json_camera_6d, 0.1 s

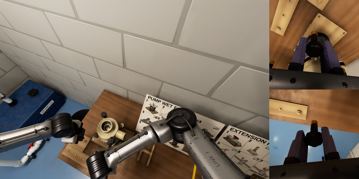R -123 357 574, -1 54 84, 100 5 -2, 29. L -280 232 626, 0 54 84, 4 -84 54, 28. Base. Camera 877, 0 -54 -84
{"right": {"position": [-0.123, 0.357, 0.574], "rotation": [0.052, -0.841, 0.538, 0.999, 0.048, -0.022], "gripper": 0.029}, "left": {"position": [-0.280, 0.232, 0.626], "rotation": [-0.999, -0.035, 0.020, 0.040, -0.838, 0.543], "gripper": 0.028}, "base": [0.000, 0.000, 0.000]}

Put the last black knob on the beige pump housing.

{"right": {"position": [-0.095, 0.315, 0.552], "rotation": [-0.224, -0.816, 0.533, 0.975, -0.185, 0.125], "gripper": 0.019}, "left": {"position": [-0.238, 0.207, 0.603], "rotation": [-0.956, 0.245, -0.161, -0.294, -0.802, 0.521], "gripper": 0.020}, "base": [0.000, 0.000, 0.000]}
